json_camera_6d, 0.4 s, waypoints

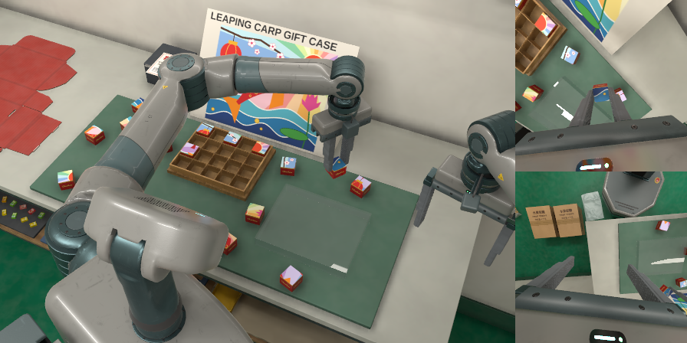R 359 121 1046, 0 66 75, -78 -46 41, 128. L 188 -24 1366, 2 65 76, 88 -37 29, 35. Base. Camera 1921, -1 -66 -75
{"right": {"position": [0.359, 0.121, 1.046], "rotation": [-0.620, 0.591, -0.516, -0.784, -0.463, 0.413], "gripper": 0.128}, "left": {"position": [0.188, -0.024, 1.366], "rotation": [-0.471, -0.664, 0.581, 0.882, -0.369, 0.293], "gripper": 0.035}, "base": [0.000, 0.000, 0.000]}

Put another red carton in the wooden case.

{"right": {"position": [0.359, 0.121, 1.046], "rotation": [-0.620, 0.591, -0.516, -0.784, -0.462, 0.414], "gripper": 0.128}, "left": {"position": [0.043, -0.041, 1.384], "rotation": [-0.970, -0.179, 0.164, 0.242, -0.734, 0.635], "gripper": 0.031}, "base": [0.000, 0.000, 0.000]}
